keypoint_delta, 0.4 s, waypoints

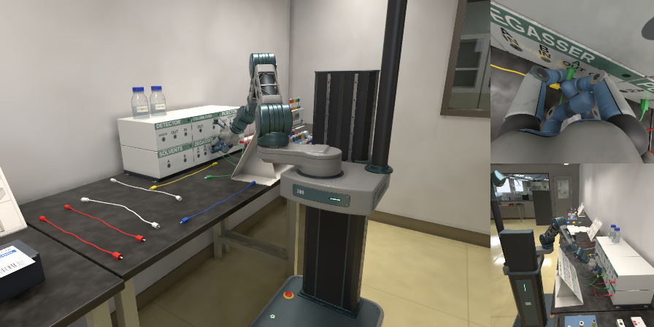R -147 382 1512, -57 74 37, 74 26 63, 0, tips 0 -26 160, 5 0 150, 0 -13 138, 23 0 98. Base. Camera 1250, -1 29 96, 100 2 0

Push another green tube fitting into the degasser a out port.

R502501499499498501499498501t500529485i486500489m500507506r500500500 B500500500
